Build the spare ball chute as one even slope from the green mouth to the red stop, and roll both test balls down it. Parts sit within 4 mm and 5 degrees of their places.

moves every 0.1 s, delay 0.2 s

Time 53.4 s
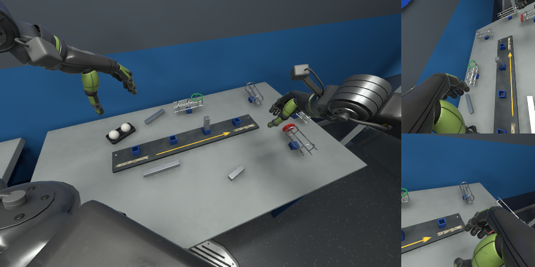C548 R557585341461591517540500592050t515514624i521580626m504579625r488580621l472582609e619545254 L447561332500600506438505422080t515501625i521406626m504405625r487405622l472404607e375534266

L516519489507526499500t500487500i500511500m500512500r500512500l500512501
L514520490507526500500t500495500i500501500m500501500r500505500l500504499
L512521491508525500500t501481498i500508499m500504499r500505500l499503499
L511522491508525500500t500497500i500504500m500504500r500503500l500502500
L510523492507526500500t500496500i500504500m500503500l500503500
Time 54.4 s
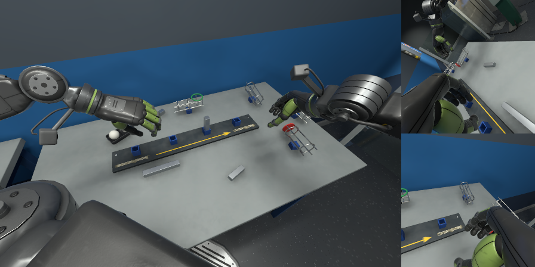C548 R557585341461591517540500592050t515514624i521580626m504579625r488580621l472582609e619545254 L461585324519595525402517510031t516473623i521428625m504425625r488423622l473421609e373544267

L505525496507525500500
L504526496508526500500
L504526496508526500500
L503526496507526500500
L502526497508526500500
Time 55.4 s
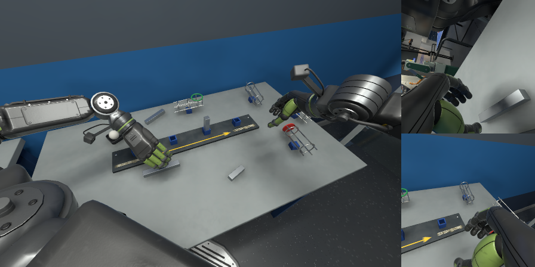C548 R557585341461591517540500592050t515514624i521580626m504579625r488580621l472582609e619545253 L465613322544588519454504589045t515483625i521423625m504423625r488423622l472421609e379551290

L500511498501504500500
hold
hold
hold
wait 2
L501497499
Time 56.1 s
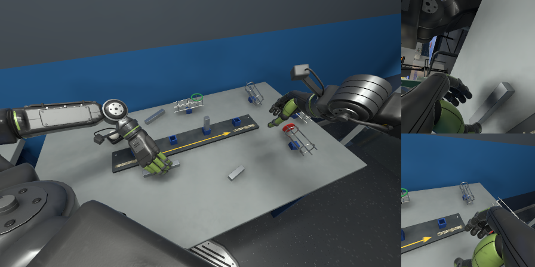C548 R557585341461591517540500592050t515514624i521580626m504579625r488580621l472582609e619545253 L465620321546587517465501594045t515483625i521423625m504423625r488423622l472421609e382554295

hold
hold
hold
L501506499500501501500t500494500i500505500m500505500r500505500l500506500
L501513499
L501517499501501500500t500494500m500505500r500505500l500506500
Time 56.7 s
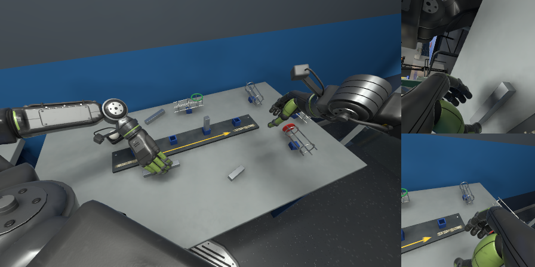C548 R557585341461591517540500592050t515514624i521580626m504579625r488580621l472582609e619545253 L466619321546587517465501594045t515483625i521423625m504423625r488423622l472421609e382554295

L500517498t500495500i500504500m500505500r500505500l500505500
L500513498t500496500i500504500m500505500r500505500l500506500
L500508499t500496500i500504500m500505500r500505500l500505500
Lt500495500i500504500m500505500r500505500l500505500
L500501499t500495500i500504500m500505500r500505500l500505500
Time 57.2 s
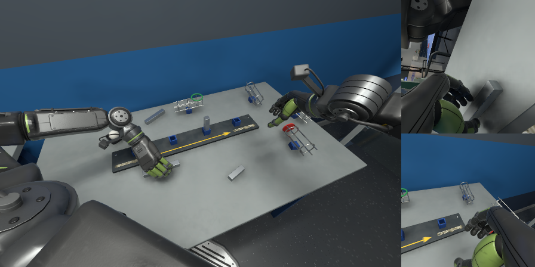C548 R557585341461591517540500592050t515514624i521580626m504579625r488580621l472582609e619545253 L466628321546587517466500594029t515475625i521430625m504431625r488430622l472430609e383555297

Lt500495500i500504500m500505500r500505500l500505500
Lt500495500i500505500m500505500r500505500l500505500
Lt500500499m500501500r500505500l500505500
Li501505500r500505500l500505500
Li501506500m500499500r500505500l500505500
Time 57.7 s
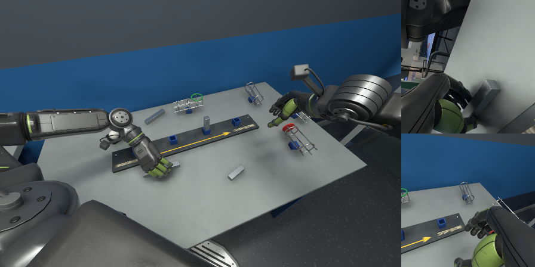C548 R557585341461591517540499592050t515514624i521580626m504579625r488580621l472582609e619545254 L466628321547587517466500594019t515470625i520434625m504437626r488438622l472437609e383556298

Li501506500r500505500l500505500
Lt500500501i500507499r500505500l501505500
Li500508499r500500499
Lt500499500i500504499m500501499r500500499l500501500
Lt501491498i500504499m500503499l500496500
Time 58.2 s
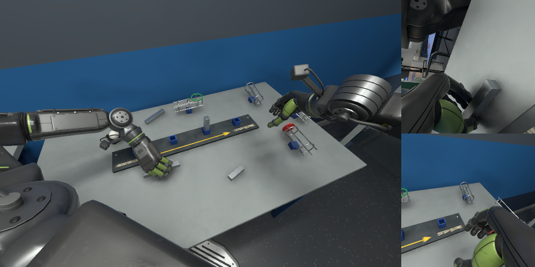C548 R557585341461591517540500592050t515514624i521580626m504579625r488580621l472582609e619545254 L466628321547587516466500594019t515472624i521438626m504436626r487444622l472445609e383556298

L500500500t501484495i500507497m500504498r500501500
L500491500500500501500t502481494i500510496m500505498
L500481500498499501500i500511496
L500476501492494504500t501489497i500510497m500504499l500501500
L500477501486488507500r500501500
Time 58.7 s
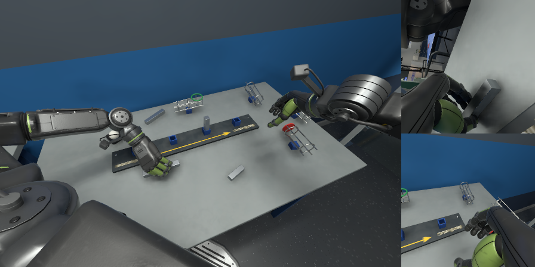C548 R557585341461591517540500592050t515514624i521580626m504579625r488580621l472582609e619545254 L466627321546587516466500594015t515469624i521439626m504438625r487445621l472443609e383556297

L499478503482485508500t501487497i499511497m500505499
L497478505480484508500t501485496
L495479507479484509500t502483494i499512496r500501499
L493480508480484509500t502482494i499511496
L492481509480484509500
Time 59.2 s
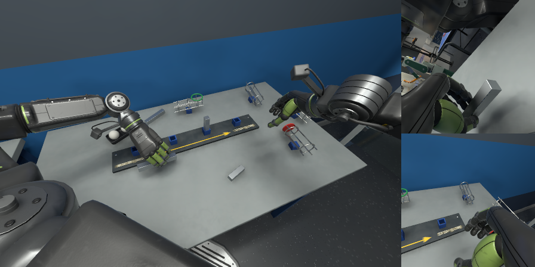C548 R557585341461591517540499592050t515514624i521580626m504579625r488580621l472582609e619545253 L464616323533594501447518582015t515470624i521440626m504439625r487446621l472444609e384555298

L491482509479484509500t502483495m500505498
L489484510479484510500
L487486511480484510500
L487487512480484509500
L486489512480484509500e502498505
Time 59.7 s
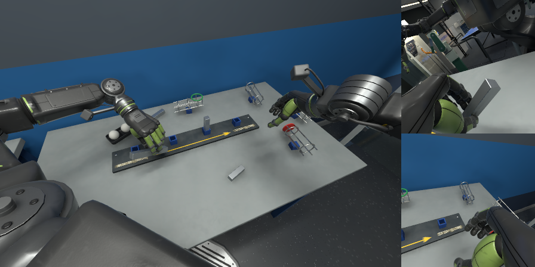C548 R557585341461591517540500592050t515514624i521580626m504579625r488580621l472582609e619545253 L458606327520594471421533552015t515469624i521440626m504439625r487447620l472444609e386555301

L485491512479484510500
L484493513479484510500
L483495513480484509500
L482496513480484509500
L482498512480484510500
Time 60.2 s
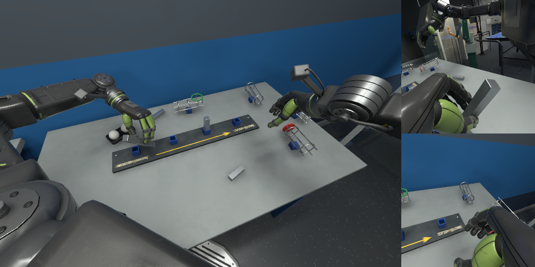C548 R557585341461591517540500592050t515514624i521580626m504579625r488580621l472582609e619545253 L450601333517580442406530513015t515469624i521440626m503439625r487447620l472444609e387555303

L482500512480484510500
L483503512480484509500
L484507510482486508500
L490511506488491506500
L496513501494495503500
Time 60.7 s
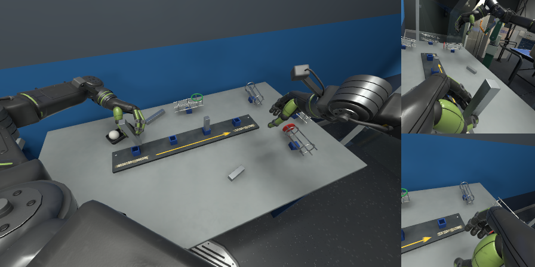C548 R557585341461591517540500592050t515514624i521580626m504579625r488580621l472582609e619545253 L441600340526557422404511475015t515469624i521440626m503439625r487447620l472444609e389557304

L499508499498498501500
hold
hold
hold
L501499499
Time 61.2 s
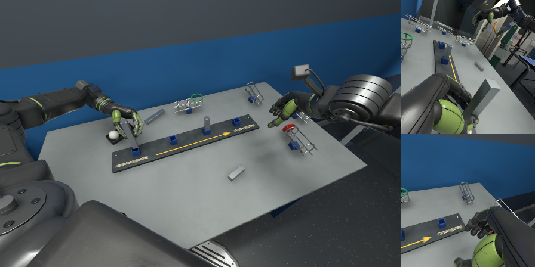C548 R557585341461591517540500592050t515514624i521580626m504579625r488580621l472582609e619545253 L438604342531549418406502466015t515469624i521440626m503439625r487447620l472444609e390559306

hold
L499500497500499500500
L497500495501498499500
L496500494501497499500
L497501496501498499500
L499503498
L500505499
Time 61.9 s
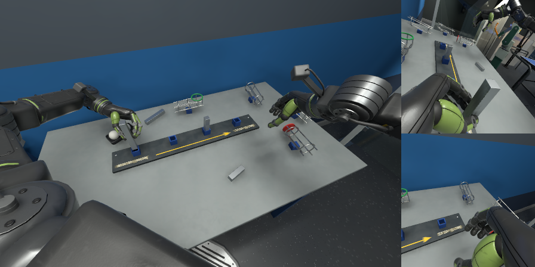C548 R557585341461591517540500592050t515514624i521580626m504579625r488580621l472582609e619545253 L437605341533549420407503463015t515469624i521440626m503439625r487447620l472444609e388558304

L500505499
L500504498
L501504498m501506497
L501504498
L500504499
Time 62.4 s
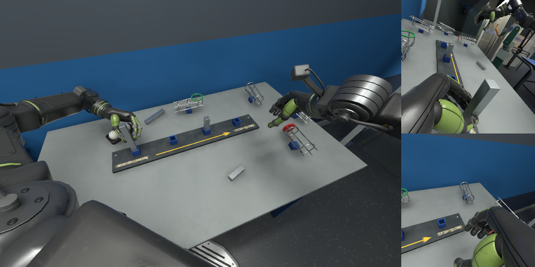C548 R557585341461591517540500592050t515514624i521580626m504579625r488580621l472582609e619545253 L436608341534549420407504463015t515469624i521440626m503439625r487447620l472444609e389559304

L500505499
L501505498
L501504498
L500504499
L500504499
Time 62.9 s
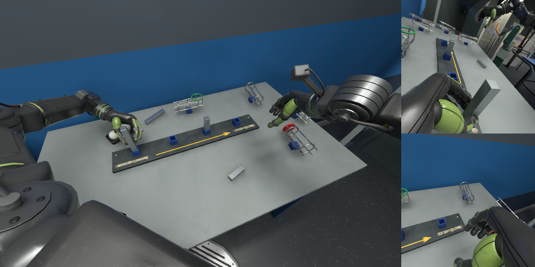C548 R557585341461591517540500592050t515514624i521580626m504579625r488580621l472582609e619545253 L437611341534549420407504463015t515469624i521440626m504439625r487447620l472444609e389560305

L500504499e503499503
L500503499
L500502499
L500501498
L500501498
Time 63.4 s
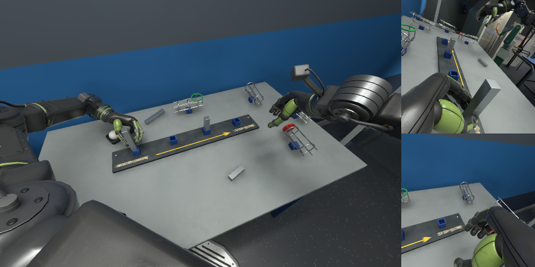C548 R557585341461591517540500592050t515514624i521580626m504579625r488580621l472582609e619545253 L437614341535549420407504463015t515469624i521440626m504439625r487447620l472444609e390560306

hold
Lt500489497i500508498m500503499
Lt500497500i500502500m500501500
L499500499t500502500i500498500m500498500r500498500l500498500
L499500500t500504500i499497500m500496500r500496500l500496500
Lt499506499i499492499m500494499r500490500l499491500
Lt499518500i500480499m500482500r500480501l499479501
Lt499527500i500471499m500472500r500467502l500467499
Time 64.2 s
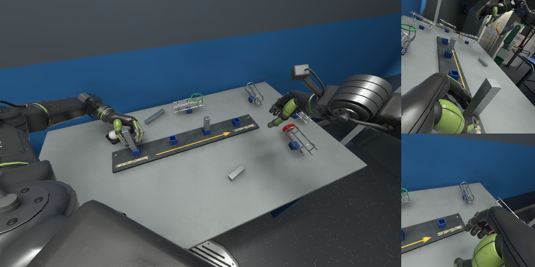C548 R557585341461591517540500592050t515514624i521580626m504579625r488580621l472582609e619545253 L436614341534549420407504463019t516471625i521437626m504437625r487445620l472442609e391561307

Lt500524500i500476499r500471502l500472498
Lm500485500r500483501l501484497
Li500496500m500495500r500491499l501494498
L500497500t500501500
L497491508
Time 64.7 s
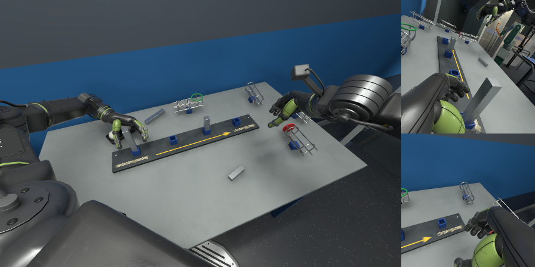C548 R557585341461591517540500592050t515514624i521580626m504579625r488580621l472582609e619545253 L436614341534549420407504463077t515499624i521407625m504408625r487410623l471407608e391561307

L495484517500499500500
L499479523502494504500
L505477525505488509500
L513477528507483513500
L521478531508480516500
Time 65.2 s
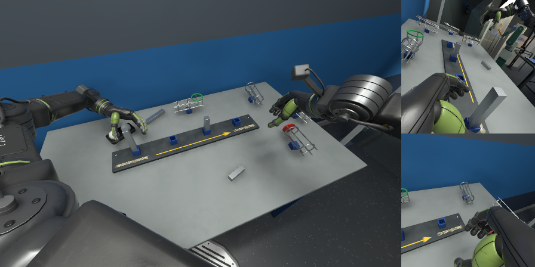C548 R557585341461591517540500592050t515514624i521580626m504579625r488580621l472582609e619545253 L435609348536551422409502459079t515500624i521406625m504406625r487406622l472405607e393560309

L527481533508478517500
L531485534508477517500
L533489533509478517500
L534490532509478517500
Re499501501 L536492531509478517500e511490514
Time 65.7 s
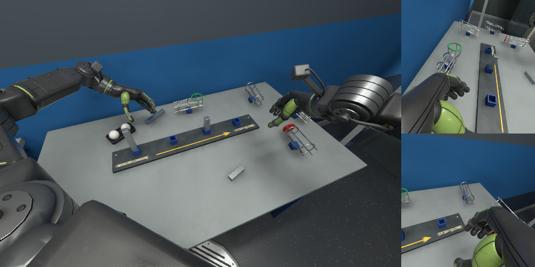C548 R557585341461591517540499592050t515514624i521580626m504579625r488580621l472582609e620545253 L447600366543571445431486429079t515500624i521406625m504406625r487406622l472405607e389554305

L537494531509479517500e518488520
L538495531509479517500
L539498530509478517500
L539501530509478517500
L539504529509479518500
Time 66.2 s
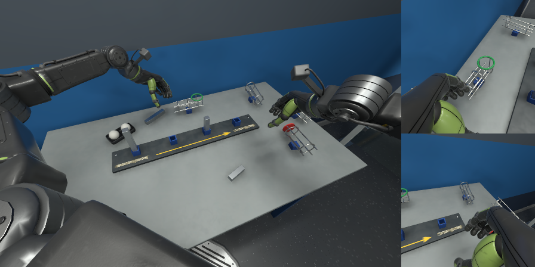C548 R557585341461591517540500592050t515514624i521580626m504579625r488580621l472582609e619545253 L465597385534590473471483406079t515500624i521406625m504406625r487406622l472405607e396549313

L538507528509479518500
L535511526508480517500e562491529
L524516517506486512500
L512516507504492507500
L502512501
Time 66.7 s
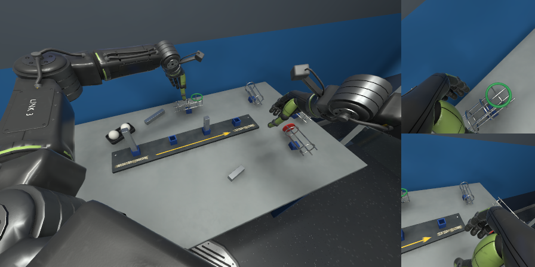C548 R557585341461591517540500592050t515514624i521580626m504579625r488580621l472582609e619545253 L483600402510599497513496401079t515500624i521406625m504406625r487406622l472405607e422543330

L499504499
hold
hold
hold
hold
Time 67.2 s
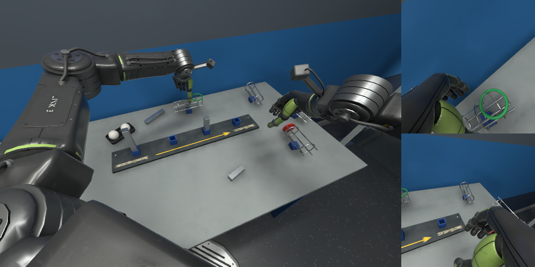C548 R557584341461591517540499592050t515514624i521580626m504579625r488580621l472582609e619545253 L486605404504600501520500402079t515500624i521406625m504406625r487406622l472405607e429544332

L501507498t500495500i500504500m500505500r500505500l500504502
L501516498
L501527499t500495500i500504500m500505500r500505500l500504502
L501533499t500495500i500504500m500505500r500505500l500507501
L501535498t500495500i500504500m500505500r500505500l500506501
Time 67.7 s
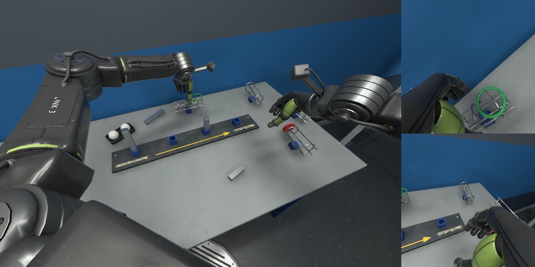C548 R557585341461591517540500592050t515514624i521580626m504579625r488580621l472582609e619545253 L486609404504600501520500402072t515497624i521409625m504410625r487409622l472408608e429546333

L501531498i500504500m500505500r500505500l500503500
L501524498500500500500t500496500i500505500m500505500r500505500l500498499e510510503
L501515499t500496500i500505500m500505500r500505500l499497498
L501506499t500496500i500505500m500505500r500505500l499497498
Lt500496500i500505500m500505500r500505500l499497498
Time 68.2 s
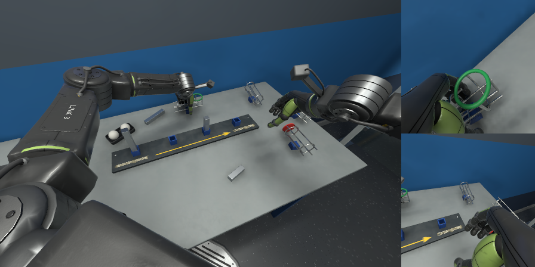C548 R557585341461591517540500592050t515514624i521580626m504579625r488580621l472582609e619545253 L487626404504600500520499402060t515491624i521415625m504417625r487416622l473418611e432554333

Lt500496500i500505500m500505500r500505500l499496498
Lt500496500i500505500m500505500r500505500l499492498
Lt500496500i500505500m500505500r500505500
Lt500496500i500505500m500505500r500505500
Lt500496500i500505500m500505500r500505500l500497499
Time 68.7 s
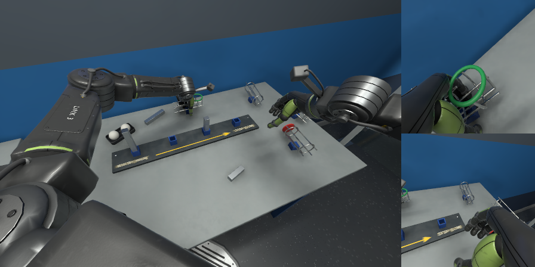C548 R557585341461591517540500592050t515514624i521580626m504579625r488580621l472582609e619545253 L487628404504600500520500402046t515485624i521423625m504425625r487424622l473416611e433555334

Lt500496500i501505500m500505500r500505500
Lt500496500i501505500m500505500r500505500
Lt500496500i500505500m500505500r500505500
Lt500496500i500505500m500505500r500505500
Lt499499500i500505500m499500500r500505500
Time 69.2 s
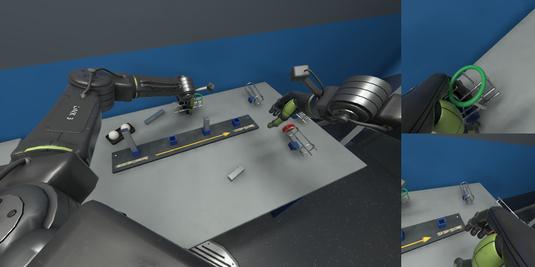C548 R557585341461591517540500592050t515514624i521580626m504579625r488580621l472582609e619545253 L487628404504600500520500402033t515479624i521430625m504432625r488431622l473410609e433555334

Lt499502500i500506500r500505500
Li500506500r500505500
Lt501495499i500502499m500503499
Lt501486497i500503498m501505498
Lt502480495i499506497m501506498
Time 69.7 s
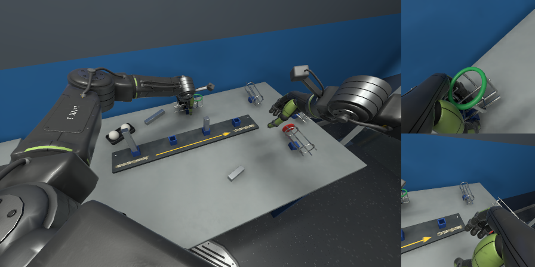C548 R557585341461591517540500592050t515514624i521580626m504579625r488580621l472582609e619545253 L487628404504600500520500402029t515479625i521437626m504433626r488439622l472410609e433555334

Li499508498
L500497499t501484496i499509497
L500487499m500505498
L501475498500502500500t501486497i500510497
L501467493500509500500m500506498
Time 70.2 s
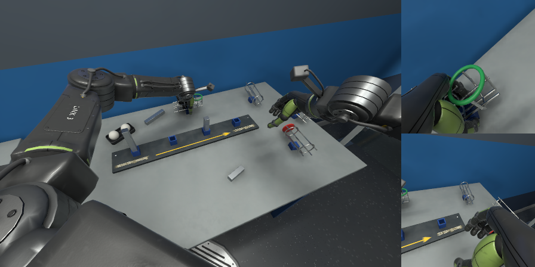C548 R557585341461591517540500592050t515514624i521580626m504579625r488580621l472582609e619545253 L487628404504600500520500402024t516474624i521436626m504435625r488441622l472410609e433555333

L502464487500517500500
L503464476500523499500
L504467466501527499500e467484486
L505474459501528499500
L506481454500528499500
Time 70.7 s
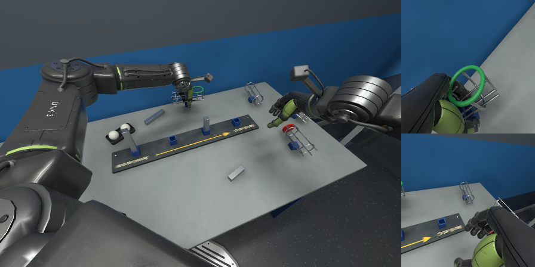C548 R557585340461591517540500592050t515514624i521580626m504579625r488580621l472582609e619545253 L488613399504600500498500400024t516475624i521436625m504435625r488441622l472410609e423548330

L506488452500528499500
L506494451500528499500
L506499450500528499500
L507502450500528499500
L507505450499529499500e486502489
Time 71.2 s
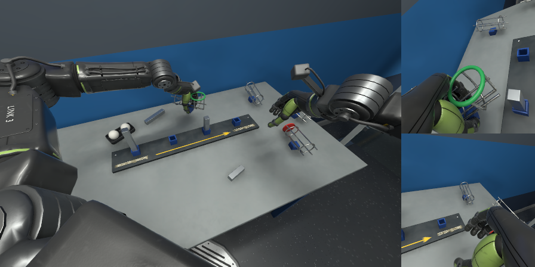C548 R557584341461591517540500592050t515514624i521580626m504579625r488580621l472582609e619545253 L490604375505600499448502415024t516475624i521436625m504435625r488441622l472410609e406545322

L507507450499529499500e489503491
L507510451500528499500e492504493
L506513451500528500500e493505495
L506513452500528500500e498505498
L506515452500528499500e500505500
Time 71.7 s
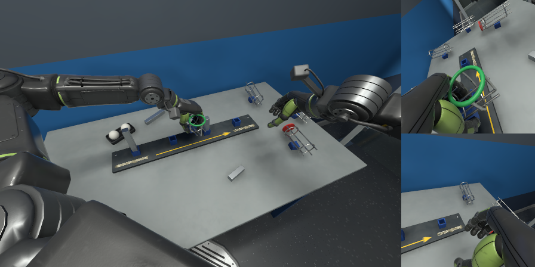C548 R557585341461591517540500592050t515514624i521580626m504579625r488580621l472582609e619545253 L493607349505600497412503453024t516475624i521436625m504435625r488441622l472410609e398547315

L506517452500528499500
L506518454500528499500
L506521456500527500500
L505522461500525500500
L503521473500517500500
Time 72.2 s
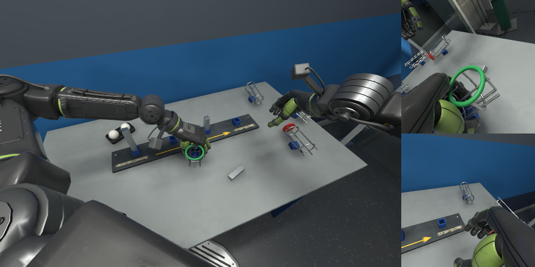C548 R557584341461591517540500592050t515514624i521580626m504579625r488580621l472582609e619545253 L496616324504600496400505503024t516475624i521436625m504435625r488441622l472410609e399550316

L501518486500509499500
L500511495
L500503498500501500500
hold
hold
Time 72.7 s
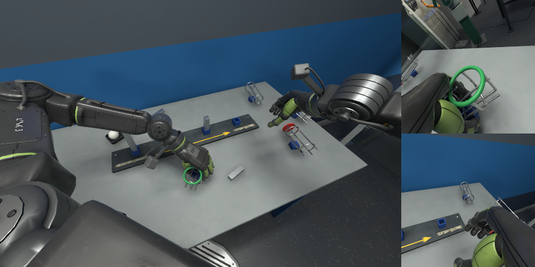C548 R557584341461591517540500592050t515514624i521580626m504579625r488580621l472582609e619545253 L497626312504600495405505530024t516475624i521436625m504435625r488441622l472410609e403555319

hold
L501501499
L500504499
L500505499500500499500
L500504499
L500504499
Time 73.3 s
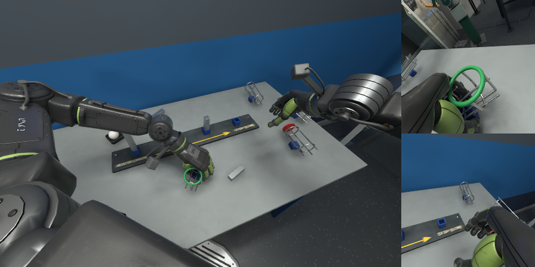C548 R557584341461591517540500592050t515514624i521580626m504579625r488580621l472582609e619545253 L497627312503600495405505530024t516475624i521436625m504435625r488441622l472410609e403555320

L500499499
L500498499
hold
hold
hold
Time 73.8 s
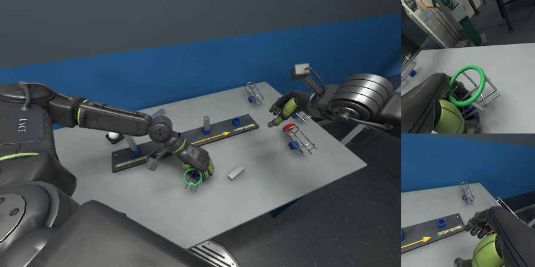C548 R557584341461591517540500592050t515514624i521580626m504579625r488580621l472582609e619545253 L497628312504600495405506530024t516475624i521436625m504436625r488441622l472410609e403556320

hold
Lt501489498i500506499m500504499
L500498499t500497500i500502500m500501500
L500497499t500501500i500499500m500499500r500499500l500499500
Lt500503500i500497500m500497500r500496500l500497499
L500497499t500505500i500493500m500493500r500494500l500495498
Lt500519500i500479500m500481500r499475500l499488495
L500498499t500521500i500475500m500477500r499475501l500490495
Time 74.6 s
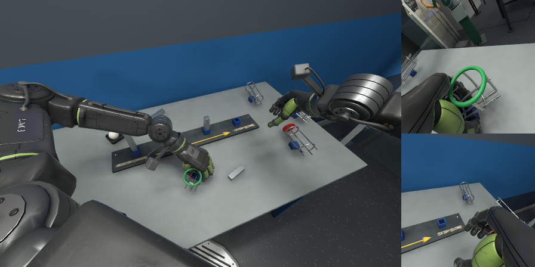C548 R557584341461591517540500592050t515514624i521580626m504579625r488580621l472582609e619545253 L497628312504600495405506530028t515477624i522435626m504434625r488440622l472409609e403555319

L500498499t500516500m500481500r500481500
L500497499r501488499l500495497
Ll500498499
L500498499l499500500
L500498499i499500500r500498500l500503501
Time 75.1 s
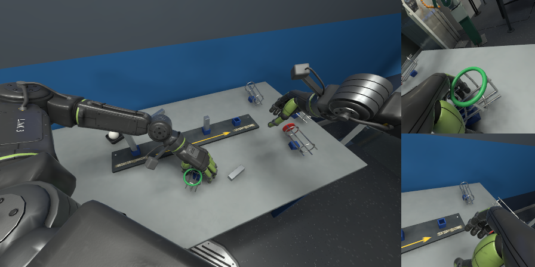C548 R557584341461591517540500592050t515514624i521580626m504579625r488580621l472582609e619545253 L497627312504600495405506530074t515498625i522408626m504409626r487413622l472400605e403555319

L500497499l500505503
Ll500505502
L501498499
L501498499l500503501
L500498499l501503502
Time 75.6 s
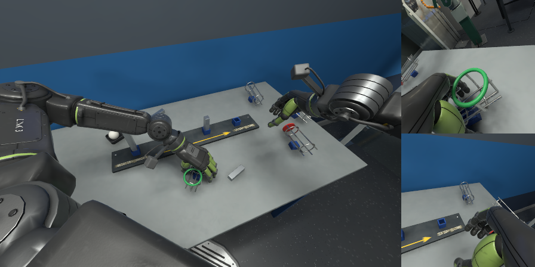C548 R557584341461591517540500592050t515514624i521580626m504579625r488580621l472582609e619545253 L497626312504600495405506530075t515498625i521408626m504408626r488408622l472404606e402555319

hold
hold
Ll500499500
L500498499t500495500i500504500m500506500r500505500l500506501
L500491499t500489500i500510500m500512500r500511500l500513501
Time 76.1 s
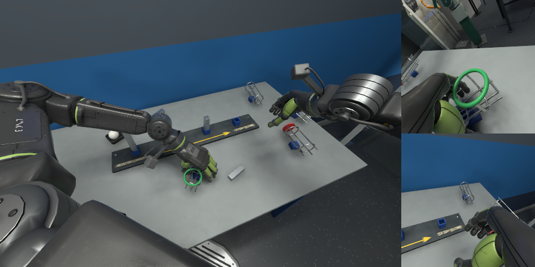C548 R557584341461591517540500592050t515514624i521580626m504579625r488580621l472582609e619545253 L497626312504600495405506530075t515498625i521408626m504408626r488408622l473408608e402555319

L500482499t500489500i500510500m500512500r500512500
L500470501t500490500i500510500m500506500r500510500l500504500
L499461502t500497500i500504500m500505500r500505500l500501500
L498460502500498501500t499498500i500505500r500503500
L496466505500494502500t500498499i500502499
